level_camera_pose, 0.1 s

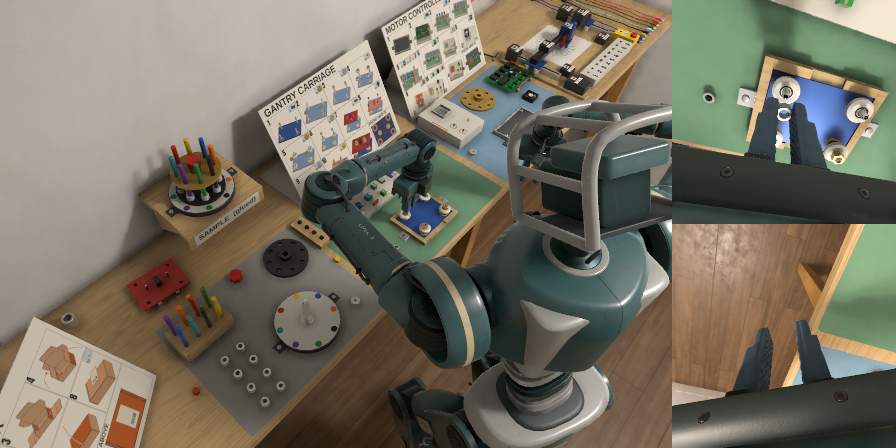R 495 978 931, 0 100 0, -97 0 22, 23. L 183 1024 876, -1 100 1, 64 1 77, 13. Base. Camera 1946, 0 78 62, 100 0 0
R624744483500600500403500522023 L546756469499600501564501577013 B500500500

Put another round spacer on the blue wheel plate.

L545758470499600501564500577000
